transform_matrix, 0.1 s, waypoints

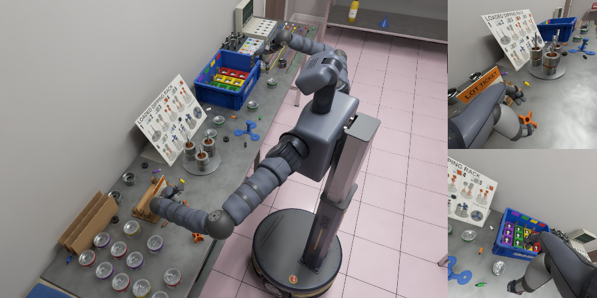R 520 -330 313, 1 10 -100, 99 -10 0, 80, tips 15 -1 125, 23 94 126, 6 94 125, -10 40 66, -22 39 60. L 440 429 83, -22 -43 -88, -90 44 0, 48, tips 15 -16 125, 24 -79 125, 6 -79 125, -10 -40 66, -21 -39 60. Base. Camera -246 944 1305, 43 -52 -74, -80 -60 -4
right matrix: 0.101 0.995 0.009 0.520 0.990 -0.101 0.098 -0.330 0.098 -0.001 -0.995 0.313; gripper: 0.080; thumb: 0.015 -0.001 0.125; index: 0.023 0.094 0.126; middle: 0.006 0.094 0.125; ring: -0.010 0.040 0.066; little: -0.022 0.039 0.060
left matrix: -0.388 -0.896 -0.216 0.440 -0.787 0.444 -0.428 0.429 0.480 0.004 -0.878 0.083; gripper: 0.048; thumb: 0.015 -0.016 0.125; index: 0.024 -0.079 0.125; middle: 0.006 -0.079 0.125; ring: -0.010 -0.040 0.066; little: -0.021 -0.039 0.060
base: 0.000 0.000 0.000

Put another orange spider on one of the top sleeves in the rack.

right matrix: 0.100 0.995 0.010 0.520 0.990 -0.100 0.102 -0.330 0.103 0.000 -0.995 0.313; middle: 0.006 0.095 0.126; little: -0.021 0.039 0.059
left matrix: -0.388 -0.896 -0.216 0.439 -0.787 0.444 -0.428 0.429 0.480 0.004 -0.878 0.074; thumb: 0.015 -0.015 0.125; index: 0.023 -0.078 0.125; ring: -0.010 -0.040 0.067; little: -0.021 -0.039 0.059
